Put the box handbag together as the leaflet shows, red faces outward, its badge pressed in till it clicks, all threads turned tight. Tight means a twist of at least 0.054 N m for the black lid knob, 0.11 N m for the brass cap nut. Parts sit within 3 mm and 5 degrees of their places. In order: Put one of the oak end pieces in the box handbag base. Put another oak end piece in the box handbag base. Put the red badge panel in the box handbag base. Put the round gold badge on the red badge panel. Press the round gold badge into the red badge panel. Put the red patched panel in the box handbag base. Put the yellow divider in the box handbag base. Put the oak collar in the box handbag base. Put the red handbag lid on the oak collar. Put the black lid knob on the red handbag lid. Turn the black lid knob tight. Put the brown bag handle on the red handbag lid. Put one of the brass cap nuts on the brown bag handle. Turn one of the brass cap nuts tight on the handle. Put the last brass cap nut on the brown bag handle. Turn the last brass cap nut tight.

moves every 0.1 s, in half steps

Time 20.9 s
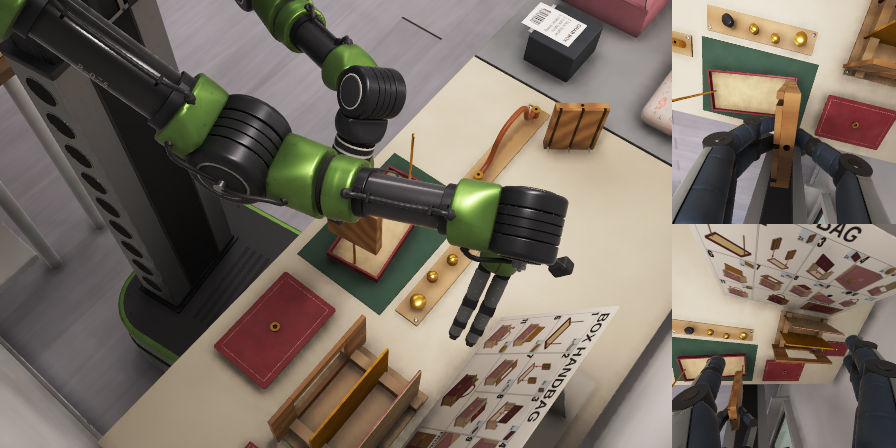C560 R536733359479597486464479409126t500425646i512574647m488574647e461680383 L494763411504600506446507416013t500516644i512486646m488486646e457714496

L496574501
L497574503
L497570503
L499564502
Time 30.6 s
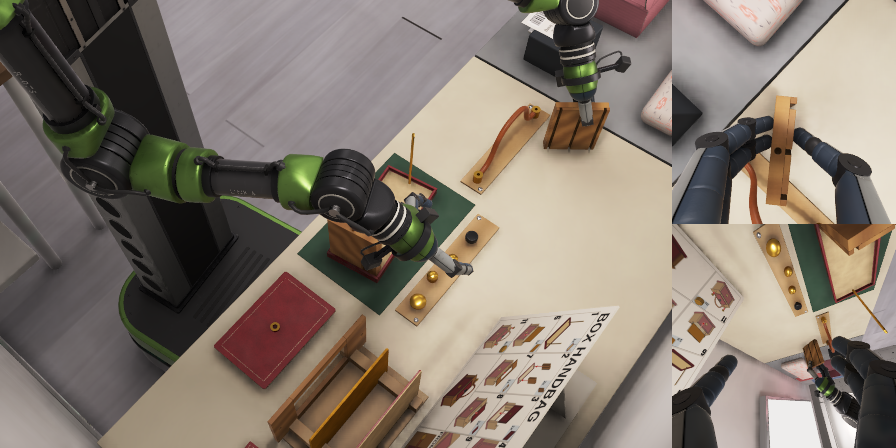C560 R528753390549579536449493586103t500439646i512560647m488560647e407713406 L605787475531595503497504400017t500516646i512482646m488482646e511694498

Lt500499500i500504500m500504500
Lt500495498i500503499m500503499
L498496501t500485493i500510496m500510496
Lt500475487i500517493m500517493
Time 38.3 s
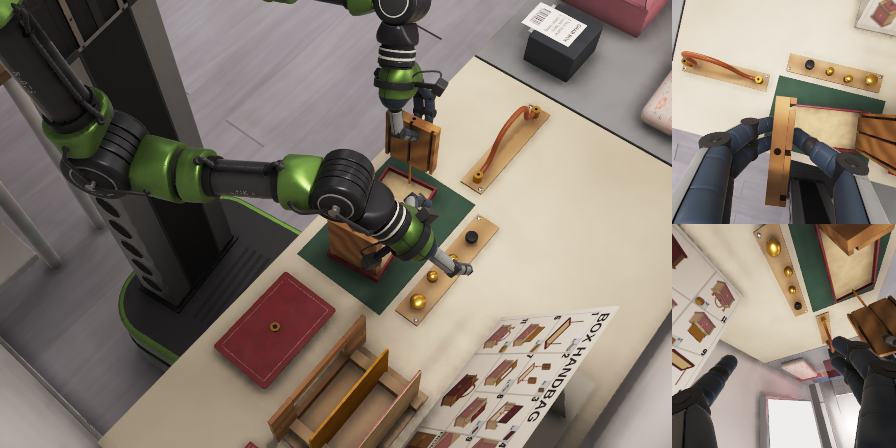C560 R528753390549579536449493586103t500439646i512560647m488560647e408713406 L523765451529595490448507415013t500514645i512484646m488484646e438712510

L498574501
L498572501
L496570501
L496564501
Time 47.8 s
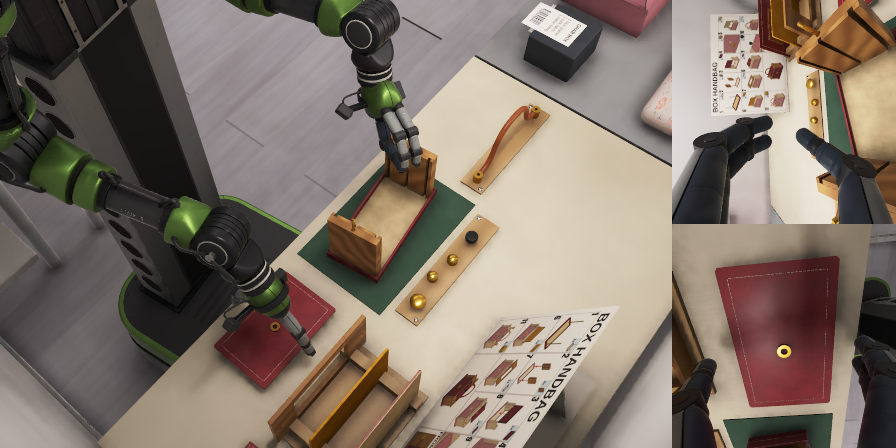C560 R458804379501600500424500565126t500417641i512581643m488581643e367722419 L516764434533551421471585543025t500522646i512479646m488480646e430722517

R498530501
R500530500
R500528500
R500520500
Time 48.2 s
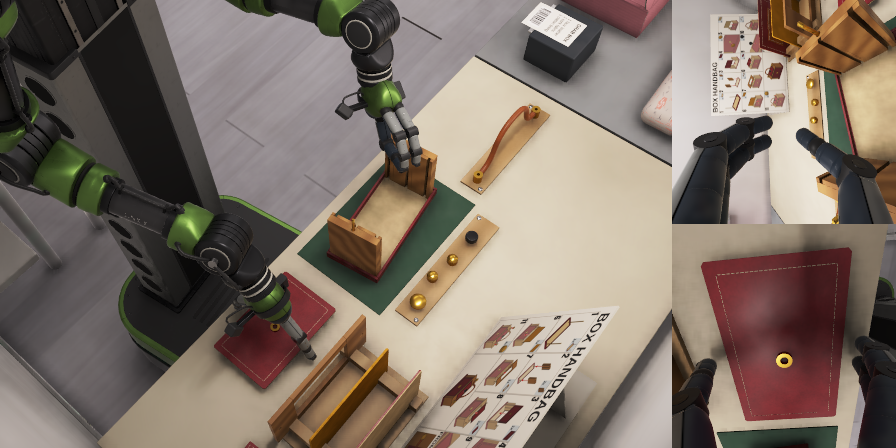C560 R458809379501600500424500564126t500417641i512581643m488581643e369722419 L516764434533551421471585543025t500522646i512479646m488480646e430722517

hold
hold
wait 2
Rt500509504i500492504m500492504
Rt500512504i500488504m500488504
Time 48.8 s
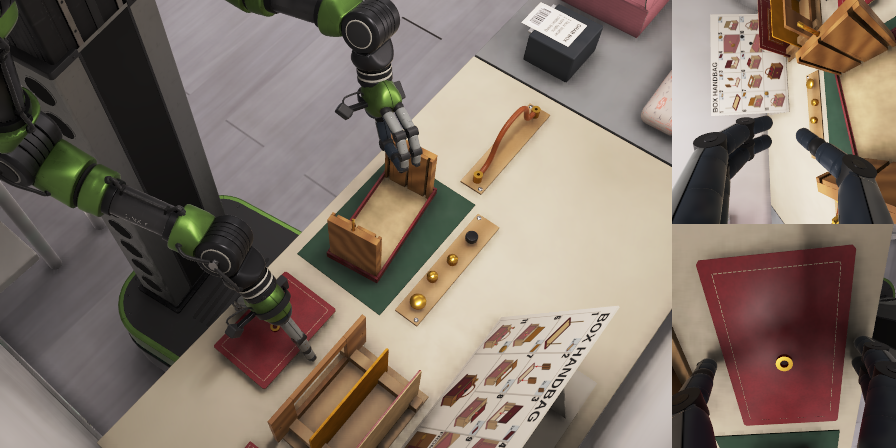C560 R458810378501600500424500564126t500418641i512581643m488581643e369722418 L516764434533551421471585543025t500522646i512479646m488480646e430722517

Rt500511503i500488503m500488503
Rt500510501i500489501m500489501
Rt500513500i500487500m500487500
Rt500505502i500497501m500497501
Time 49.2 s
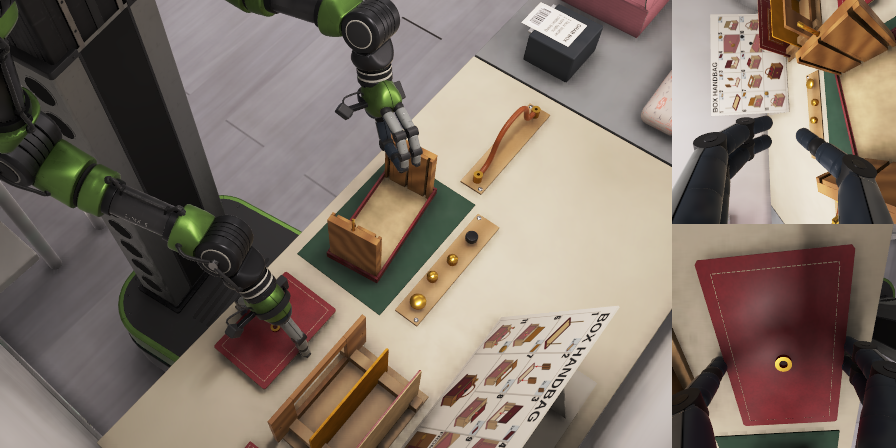C560 R458810379501600500424500564119t500430644i512567646m488567646e369722418 L516764434533551421471585543025t500522646i512479646m488480646e430722517

Rt500512504i500493503m500493503
Rt500519505i500488504m500488504
Rt500519504i500485504m500485504
Rt500520503i500483503m500483503
hold
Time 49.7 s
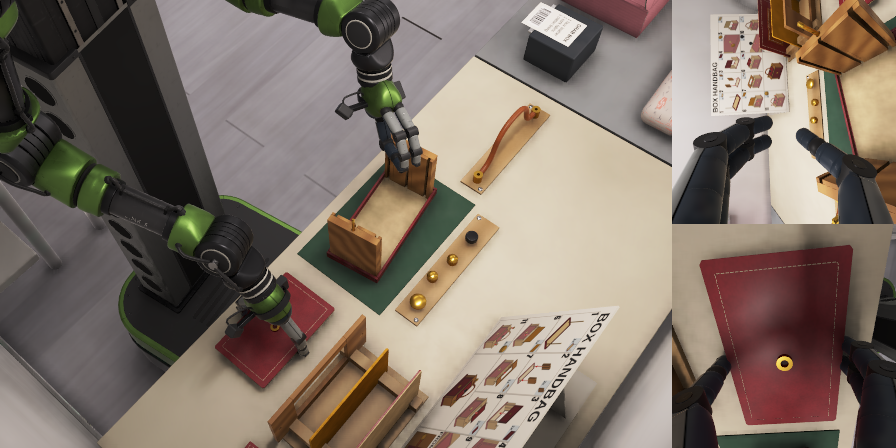C560 R458810379501600500424501564113t500435646i512565647m488565647e369722419 L516764434533551421471585543025t500522646i512479646m488480646e430722517

hold
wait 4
R500486500 L510484497502514491500
R500472500 L522468496501528483500
R501456502498500501500 L537448492503546472500
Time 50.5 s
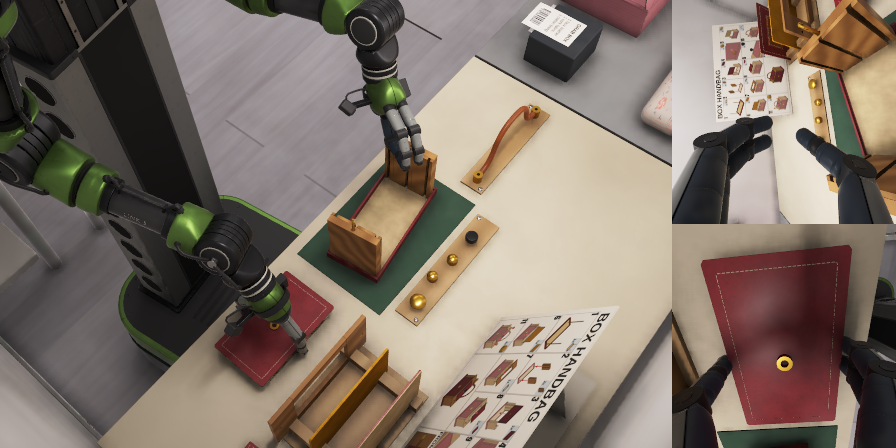C560 R458807378501600500424501564111t500436646i512564647m488564647e369722419 L518761434528550418480587546025t500522646i512479646m488480646e431723515

R504444505496500499500 L547436489503558466500
R511422516487496491500 L549428488506566461500
R518402528479490485500 L547426489505570457500
R525384539471486479500 L539428491505572457500
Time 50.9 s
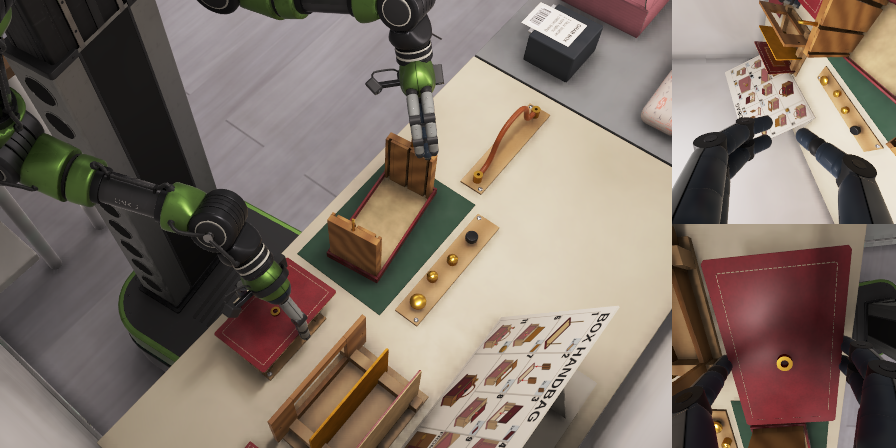C560 R460797380504600494422507563111t500436646i512564647m488564647e363721418 L525752432510548413511586549025t500522646i512479646m488480646e440725508

R531374545468484474500 L532432495504572455500
R535370550463482471500 L522438498504572455500
R538370554460482468500 L516442498506572455500
R541374557457480466500 L508446498506574455500
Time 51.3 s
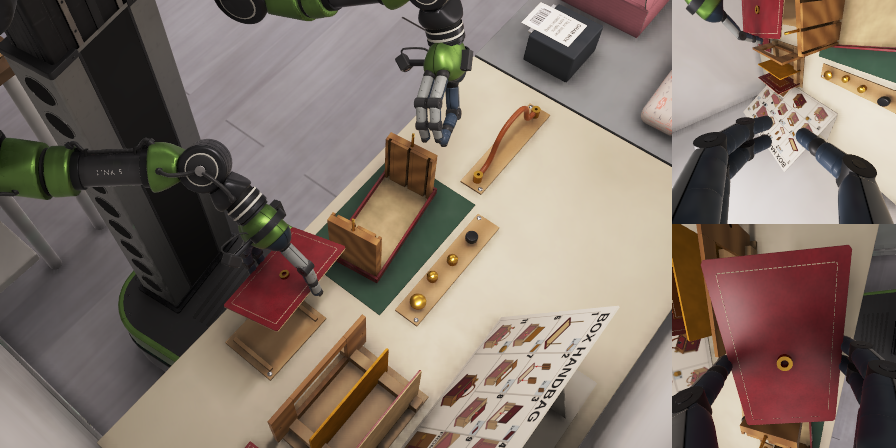C560 R465776387520595476420530551111t500436646i512564647m488564647e354718408 L529741431486551415551577538025t500522646i512479646m488480646e452726503

R544378560455478465500 L500450500507574457500
R549384563452476462500 L490454503505574457500
R550390567449476460500 L483458505505574457500
R552404568447476459500 L475464509505572457500
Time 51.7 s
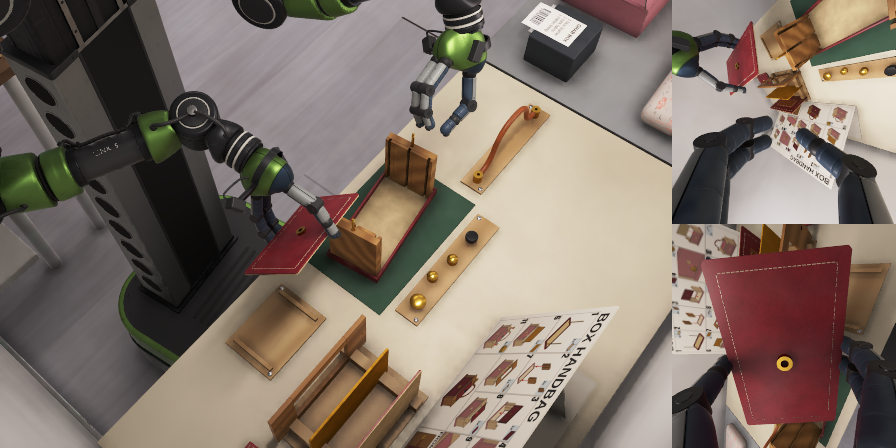C560 R475754398546576454425561526111t500436646i512564647m488564647e357717394 L527733431464561429581558509025t500522646i512479646m488480646e460726499

R553420570446476457500 L468468511504572455500
R553438570446474457500 L458472512504572455500
R553454570446474457500 L450476514505574457500
R550472569444474457500 L440480515505574457500
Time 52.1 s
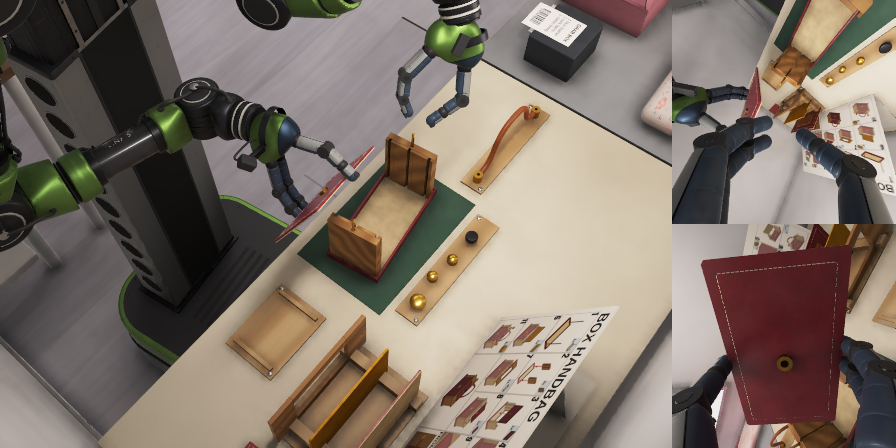C560 R484744409568546443441580494111t500436646i512564647m488564647e366720389 L520729434455573448590536474025t500522646i512479646m488480646e462726498

R550488567445474459500 L436484516503570460500
R546500562450476462500 L440490515502562464500
R540508553458480468500 L450492514502550470500
R526508534473486478500 L465496510501532481500
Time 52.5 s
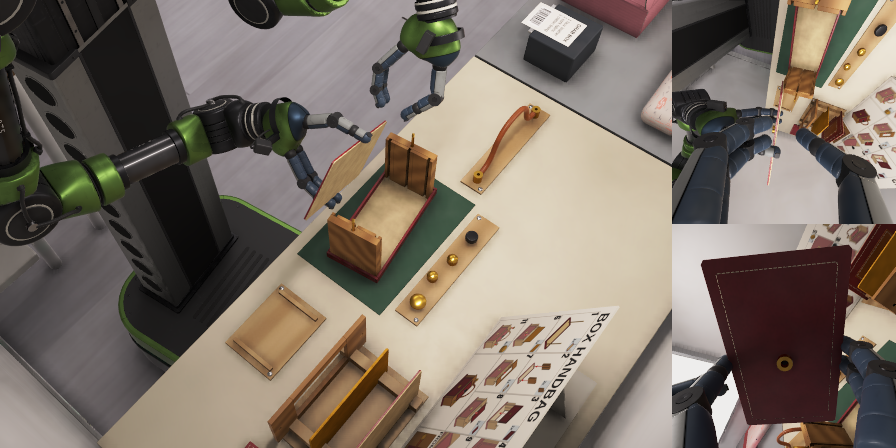C560 R492743418581515444460585465111t500436646i512564647m488564647e374723394 L511727436456583465581520445025t500522646i512479646m488480646e459726499

R514506519 L481498507502516491500
hold
L496498501500502500500
hold
hold
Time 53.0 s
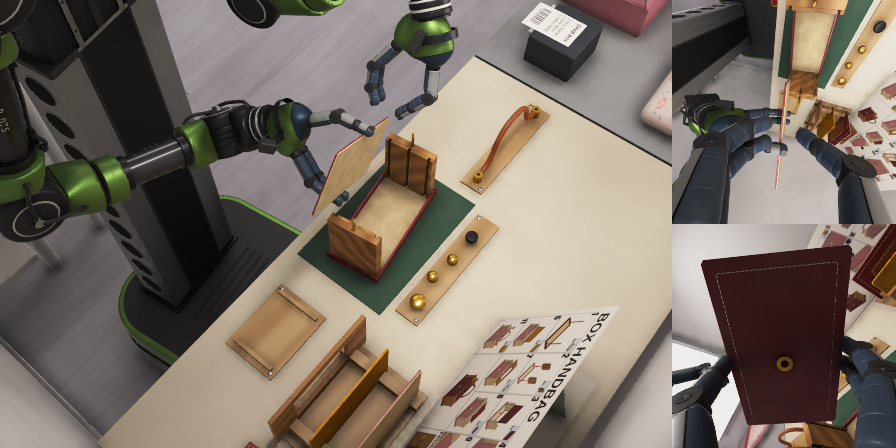C560 R494743420583511445464585461111t500436646i512564647m488564647e376723396 L510727437457584467579518442025t500522646i512479646m488480646e458726500

hold
R496498501
R494498502 L496498501
hold
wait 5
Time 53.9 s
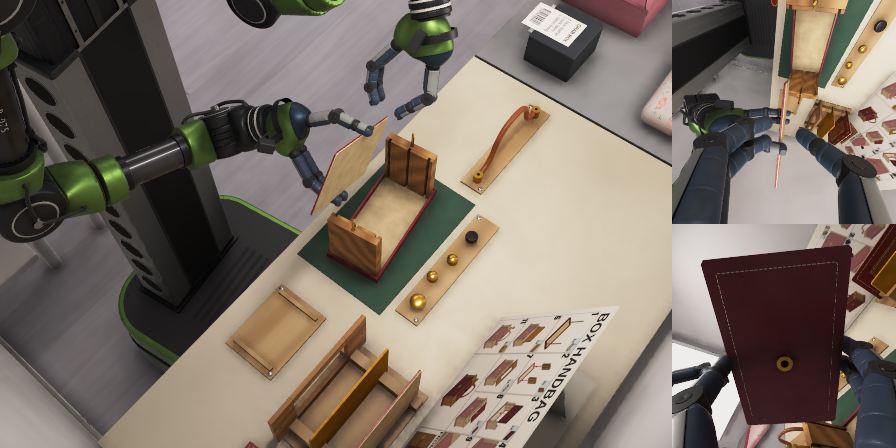C560 R493743420583511445464585462111t500436646i512564647m488564647e375723395 L510727437457584467579518442025t500522646i512479646m488480646e458726500

L491510498
L484522494502502499500
L479530491
L478530489
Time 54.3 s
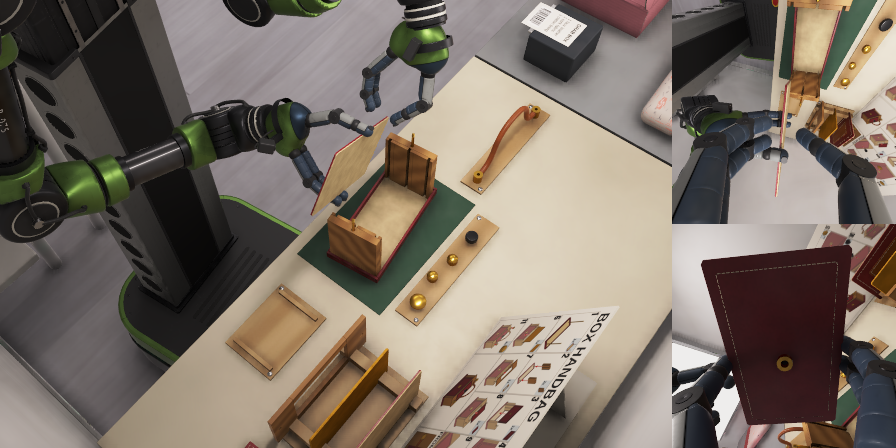C560 R493743420583511445464585462111t500436646i512564647m488564647e375723395 L508731436456584468579518441025t500522646i512479646m488480646e455726501

L480528489
L483526490
L483524492
L485524492
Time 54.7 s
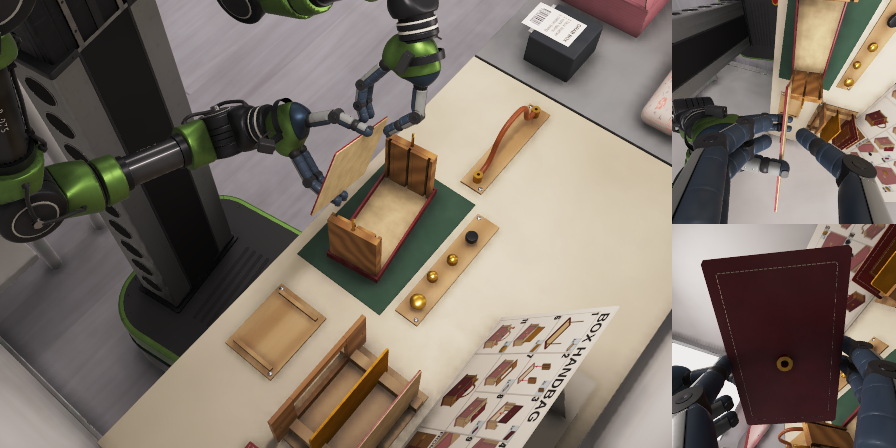C560 R493743420583511445464585462111t500436646i512564647m488564647e375723395 L505735434456584468579518441025t500522646i512479646m488480646e452726503

L483524492
L485524492
L488516495
hold
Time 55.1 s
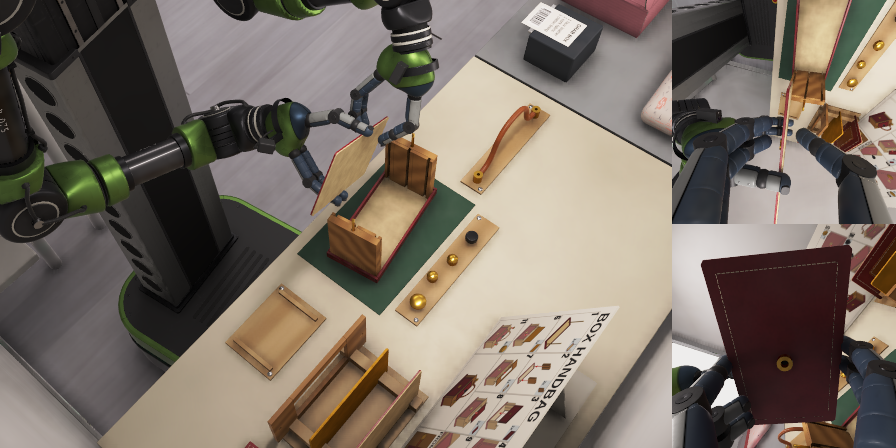C560 R493743420583511445464585462111t500436646i512564647m488564647e375723395 L503739432456584468579518441025t500522646i512479646m488480646e450726505

hold
hold
hold
Lt500495500i500504500m500504500
hold
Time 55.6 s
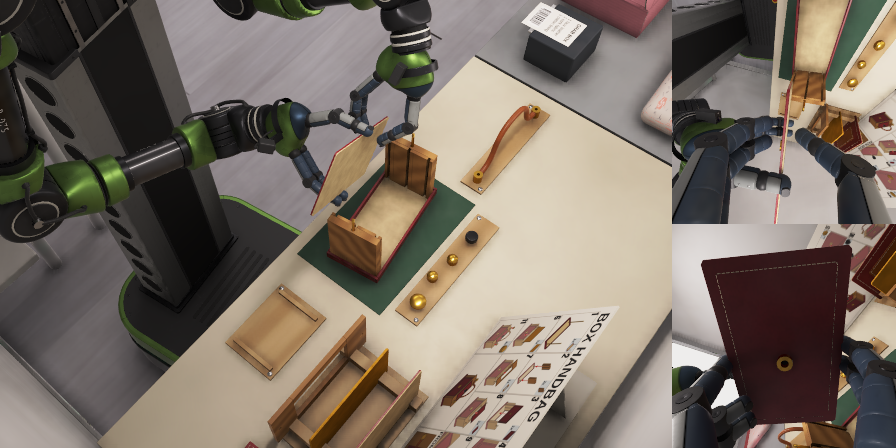C560 R493743420583511445464585462111t500436646i512564647m488564647e375723395 L503739432456584468579518441024t500521646i512480646m488480646e449726505

Lt500495500i500505500m500504500
Lt500495500i500505500m500504500
Lt500495500i500505500m500504500
Lt500495500i500505500m500504500
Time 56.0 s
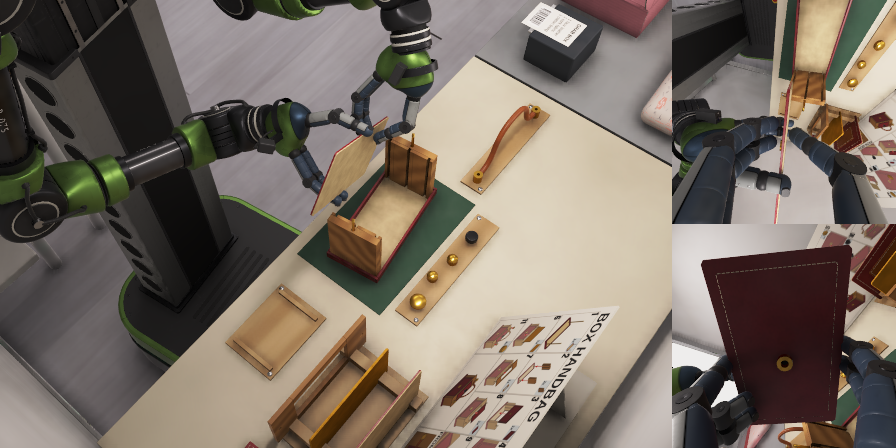C560 R493743420583511445464585462111t500436646i512564647m488564647e375723395 L503739432456584468579518441010t500513646i512487646m488486646e449726505

Lt500495500i500505500m500504500
Lt500495500i500505500m500504500
Lt500495500i500505500m500504500
Lt500499500i500505500m500504500
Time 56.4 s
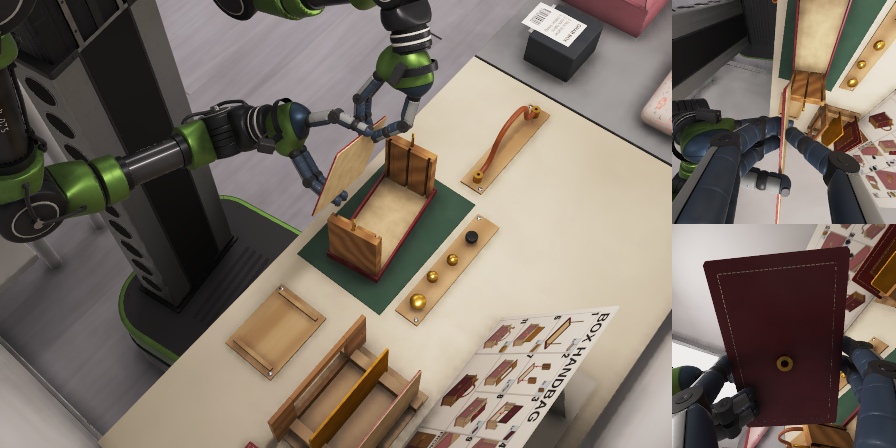C560 R493743420583511445464585461111t500436646i512564647m488564647e375723395 L503739432456584468579518441002t500509646i512491647m488490646e449726505

L498500501t500500499i500500499m500504500
Lm500505500
Lt500493497i500505498m500503499
Lt500483492i500513495m500510495
Lt500475486i500520491m500517491
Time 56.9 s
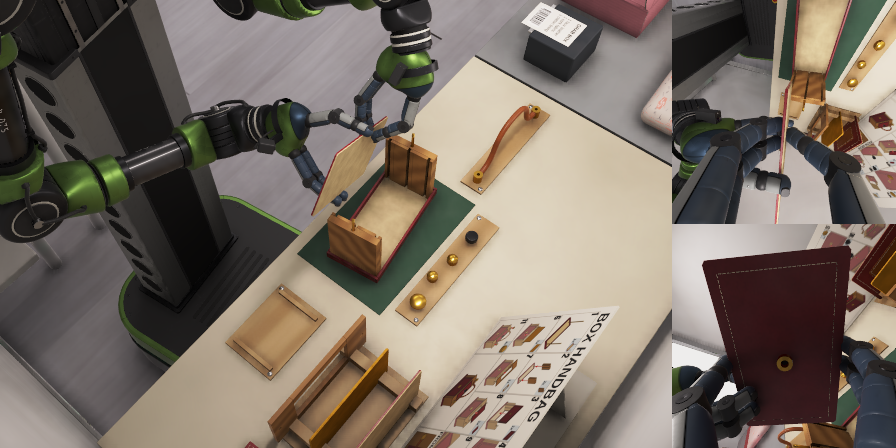C560 R493743420583511445464585461111t500436646i512564647m488564647e375723395 L503739432456584468579518441000t500509645i512492646m488493647e449726505

Lt500473484i500522489m500519489
hold
Lt500475485
Lm500518490
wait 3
Rt500510502i500492502m500492502
Rt500501500i500499500m500499500
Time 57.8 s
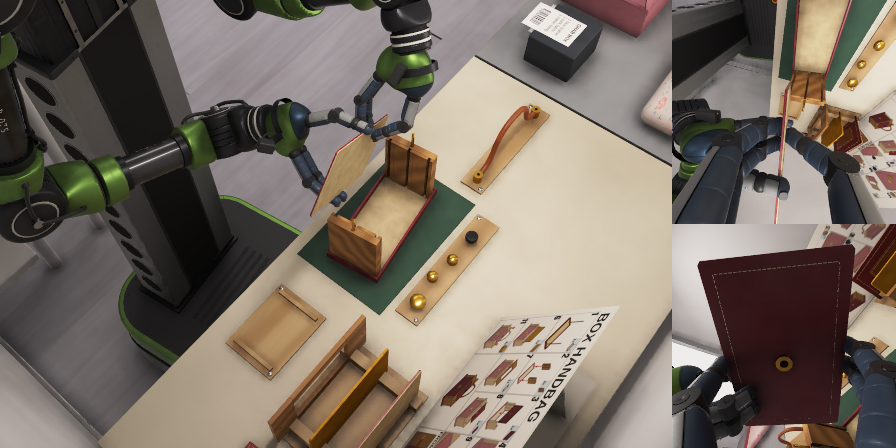C560 R493743420583511445464585461117t500432645i512567646m488567647e375723395 L503739432456584468579518441000t500508645i512493646m488493646e449726505

Rt500499500i500501500m500501500
Rt500499501i500501501m500501501
Rt500498501i500502501m500502501
Rt500494501i500506500m500506500
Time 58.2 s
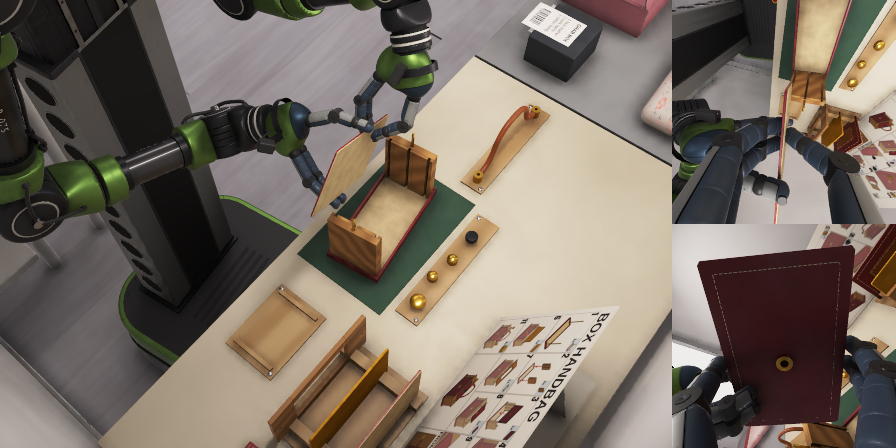C560 R493743420583511445464585461125t500429645i512571647m488571647e375723395 L503739432456584468579518441000t500508645i512493646m488493646e449726505

Rt500485494i500514494m500514494
Rt500488495i500511495m500511495
Rt500494496
hold
hold
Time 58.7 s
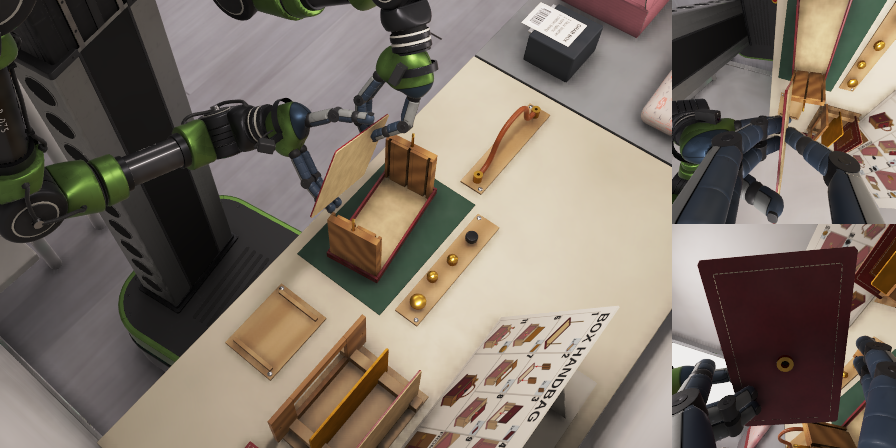C560 R493743420583511445464585462126t500417640i512583642m488582642e375723395 L503739432456584468579518441000t500507645i512493646m488493646e449726505

hold
Lt500476487i500522489m500519490
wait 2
R497498503
R488498508
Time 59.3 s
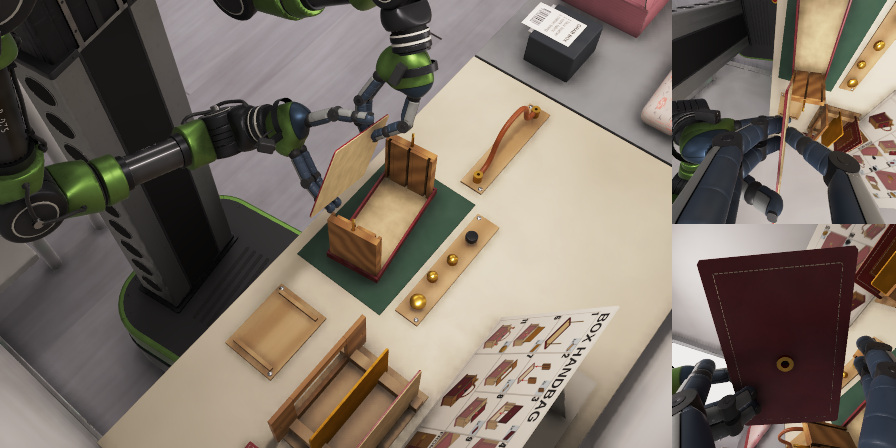C560 R493743420583511445464585462126t500417640i512583642m488582642e375723395 L503739432456584468579518441000t500508645i512493646m488493646e449726505

R475496515
R461494525
R452492530 L498498501
R447492533
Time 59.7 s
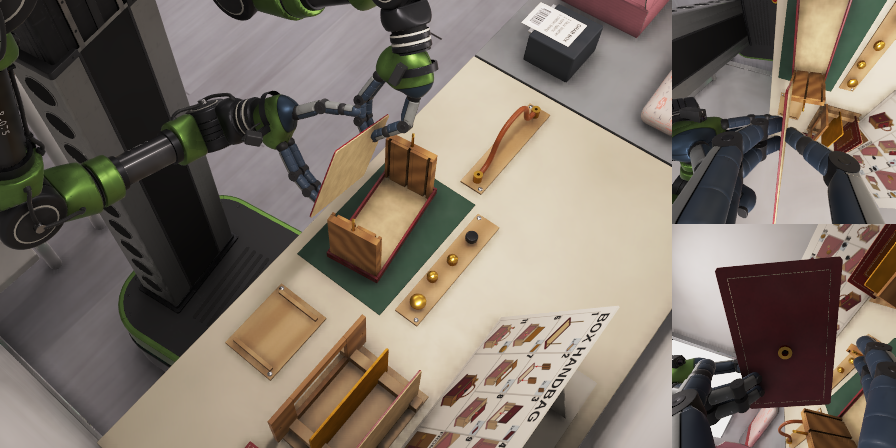C560 R487742424583511445464585462126t500417640i512583642m488582642e375723392 L503739432456584468579518441000t500508645i512493646m488493646e449726505

R447494533
R456496529
hold
hold
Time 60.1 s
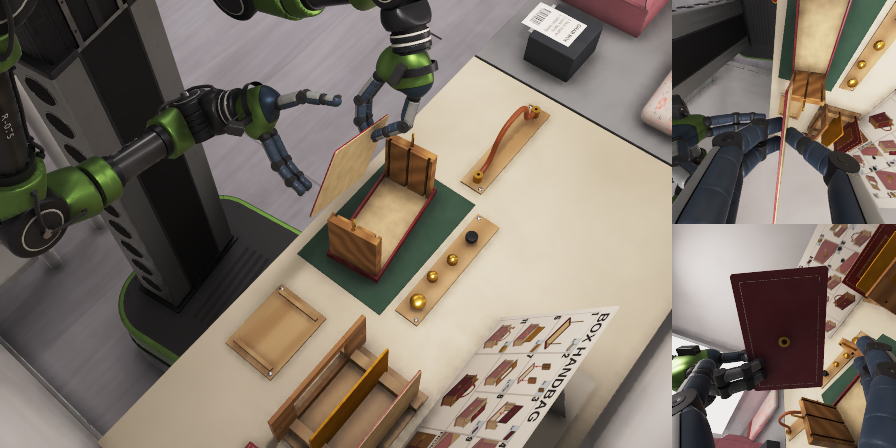C560 R481742428583511445464585461126t500417640i512583642m488582642e377722388 L503739432456584468579518441000t500508645i512493646m488493646e449726505

hold
Li500522488
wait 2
Rt500501501i500499501m500499501
Rt500504502i500496502m500496502
Rt500506504i500493504m500493504
Rt500507504i500493504m500493504
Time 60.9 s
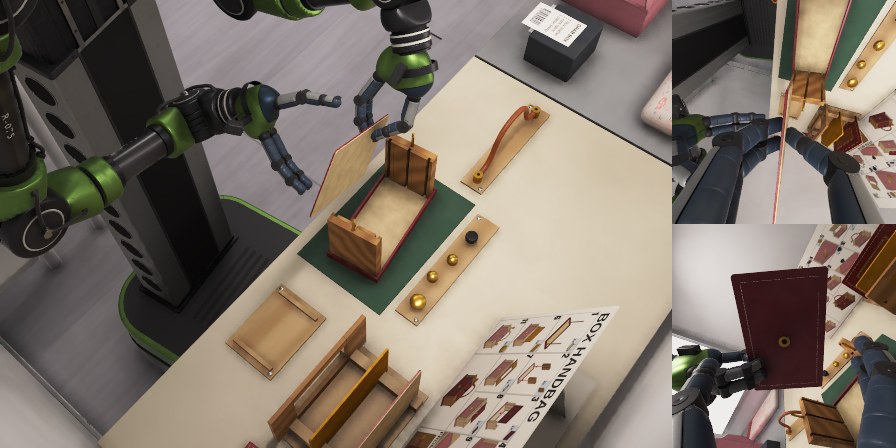C560 R481742428583511445464585462126t500420642i512579644m488579644e377722388 L503739432456584468579518441000t500508645i512493646m488493646e449726505

Ri500495503m500495503
hold
hold
hold
Rt500505500i500495500m500495500 L518494512506498500500
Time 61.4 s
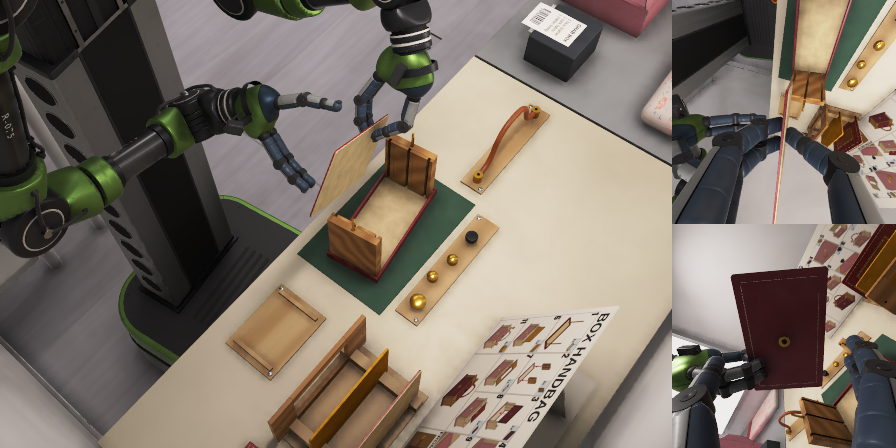C560 R481742428583511445464585462126t500425645i512574647m488574647e377722388 L503739432456584468579518441000t500508645i512493646m488493646e449726505

Rt500513500i500488500m500488500 L538492525515496500500i500523487
R498498501t500512500i500488500m500489500 L558496550531494498500
R502498499501500502500t500512500i500489500m500489500 L560506573543490496500
R518498489510506506500t500512500i500489500m500489500 L534526592549488497500
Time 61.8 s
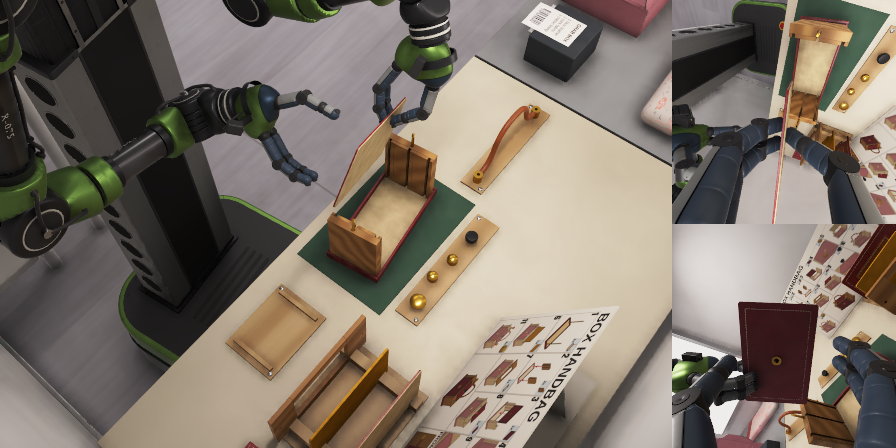C560 R481742428583511445463585462102t500440646i512559647m488559647e377722388 L512739441458589481581527448000t500508645i512493646m488493646e455726501

R539496475522512512500t500512500i500489500m500489500 L495548601551488496500
R565496457535520521500t500512500i500489500m500489500 L457566599547490497500
R585498439545526529500t500512495i500489498m500489498 L430574592541492497500
R600502426553530533500t500512490i500489493m500489493 L415576582534494497500
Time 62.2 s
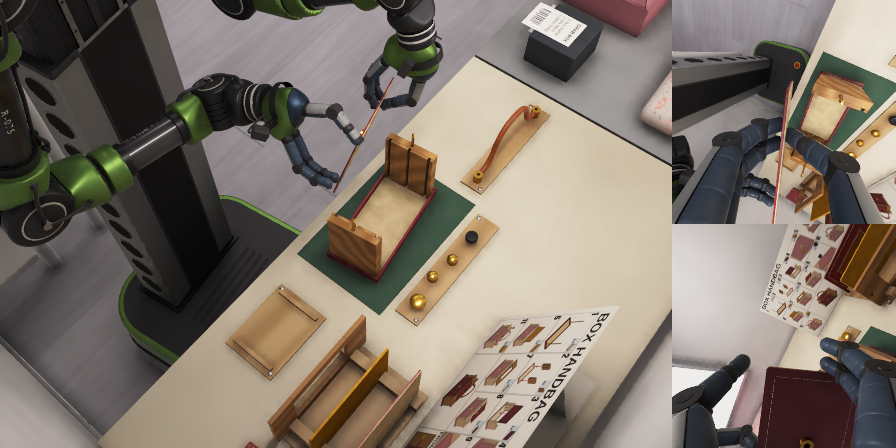C560 R492742420573532440449585484071t500456643i512545646m488545646e377724394 L506750457460592501584537461000t500508645i512493646m488493646e449726505

R608508418555530534500t500513485i500488488m500488488 L412574572528494496500
R609516414557530532500t500512488i500488486m500488486 L421566559522496498500
R608524412557530532500t500510494i500489491m500489491 L434552545516496500500
R602538411557530532500t500503498i500497495m500497495 L456534529510498499500t500477488
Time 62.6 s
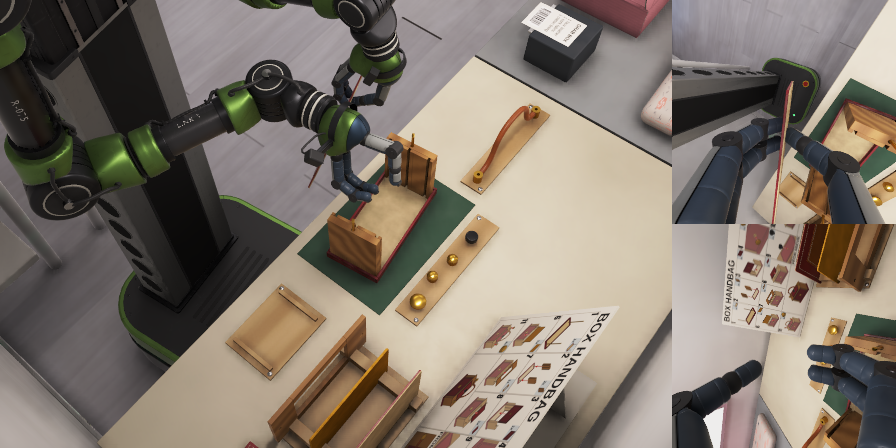C560 R509746406554563444435573519041t500471630i512529631m488530632e386726405 L493760467461591512586541469000t500508645i512493646m488493646e435723516

R598552412557530532500t500503500i500498499m500498499
R587572418555530534500t500502499i500498499m500498499
R574588423555530534500t500505498i500495499m500495499
R555606437555530532500t500502499i500499499m500499499
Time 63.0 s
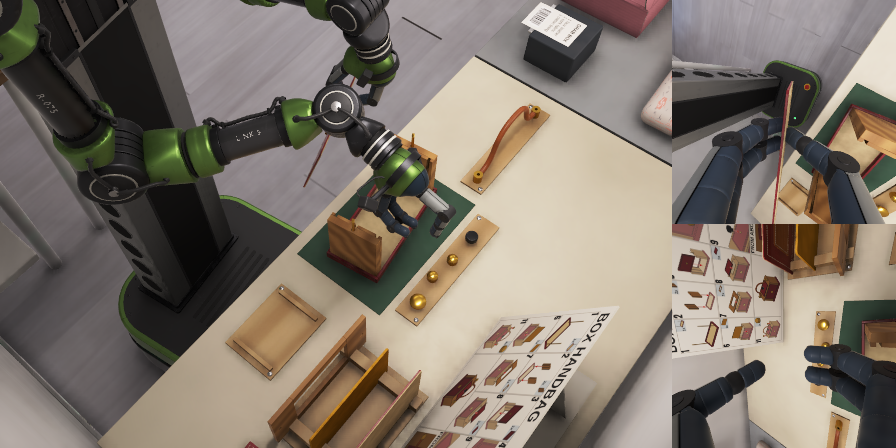C560 R522757394534584458429552547037t500473629i512527630m488527630e405726411 L492762468461591513586541469000t500508645i512494646m488493646e433722519

R538618450552528531500t500505498i500497499m500496499
R516628469547526528500t500498501i500500501m500500501
R501632481545524527500m500500501
R488632493540522524500
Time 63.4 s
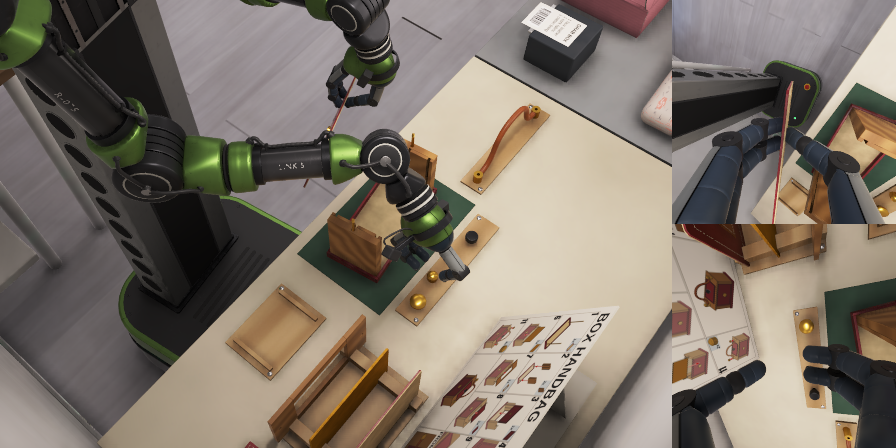C560 R526781388511598482432520571035t500473629i512526631m488526631e420723410 L492762468461591513586541469000t500508645i512494646m488493646e433722519

R480626502534520519500
R476610505530516517500
R479588506522512512500
R487554504514508506500
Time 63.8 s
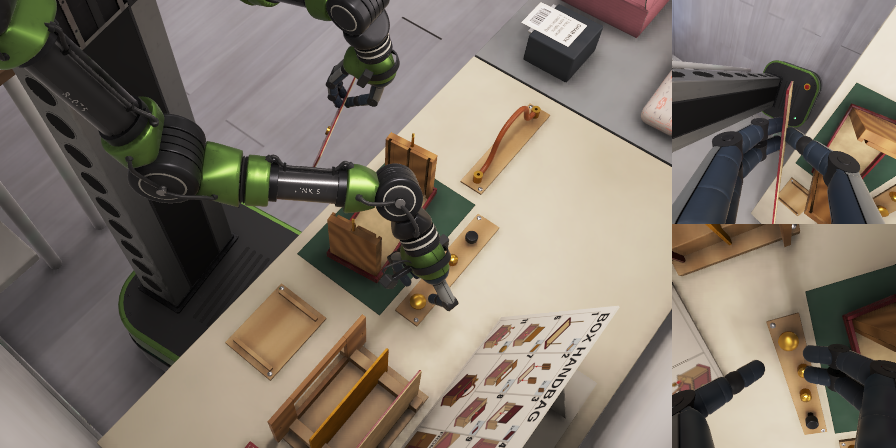C560 R523799389501600498438502578036t500473629i512526631m488526631e427720408 L492762468461591513586541469000t500508645i512494646m488493646e433722519

hold
R494508502502502501500
hold
hold
R498498501 Li500524486m500520489
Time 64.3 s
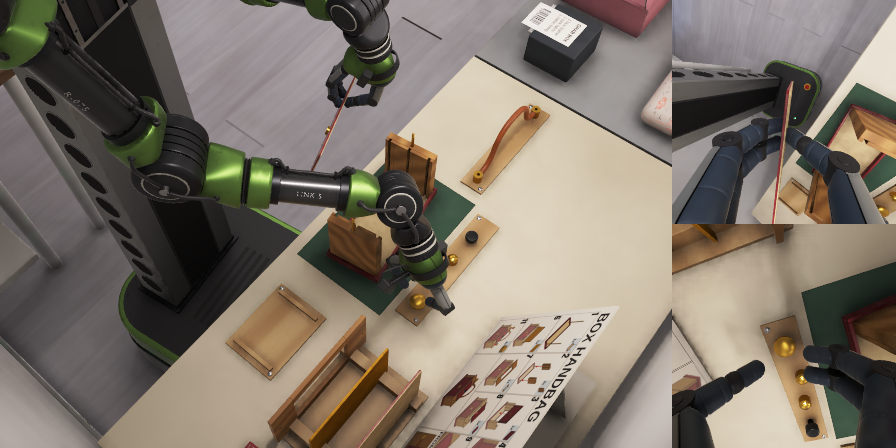C560 R522801389500600500439500579036t500473629i512526631m488526631e429720407 L492762468461591513586541469000t500508645i512494646m488493646e433722519

hold
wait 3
R500498500500490500500
R500500500500478500500
R500500500500464500500
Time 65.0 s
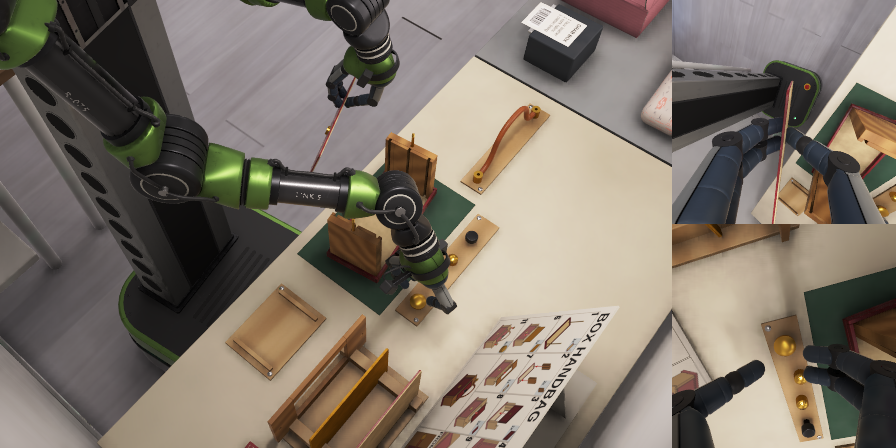C560 R522801390500600500433500575036t500473629i512526631m488526631e428720407 L492762468461591513586541469000t500508645i512494646m488493646e433722519

R498500501499454498500
R498498501499454498500
R498498501499462498500
R500498500500476500500
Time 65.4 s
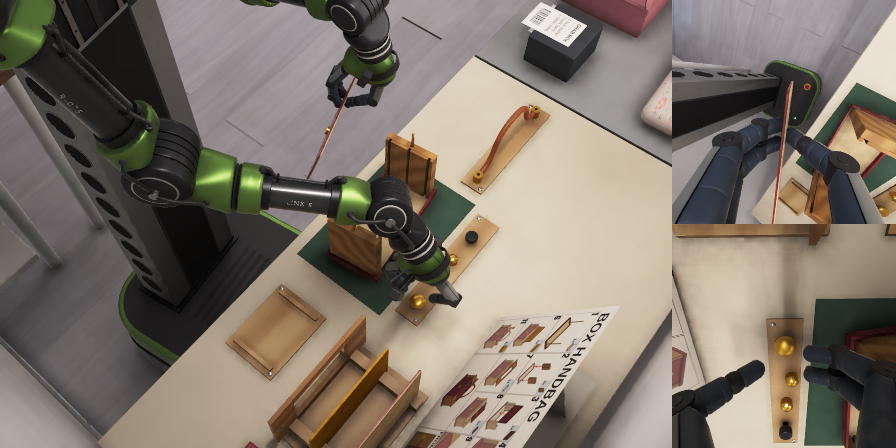C560 R522801390500600499418500557036t500473629i512526631m488526631e425721407 L492762468461591513586541469000t500508645i512494646m488493646e433722519

R500500500
hold
hold
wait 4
R496512501
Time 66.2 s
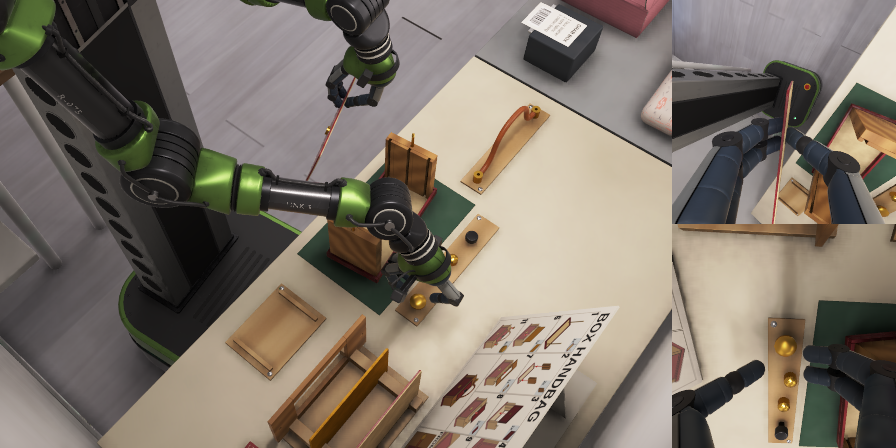C560 R522801390500600500416500554036t500473629i512526631m488526631e425721406 L492762468461591513586541469000t500508645i512494646m488493646e433722519

R496524499502498499500
R496532499
R498532499
R496532501
